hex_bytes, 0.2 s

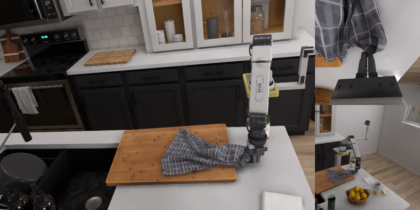R 284 770 805, 0 100 0, 100 0 0, 3. Camera 819, -8 49 87, 99 16 0

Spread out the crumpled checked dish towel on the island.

7ED80C7B6800800800F04
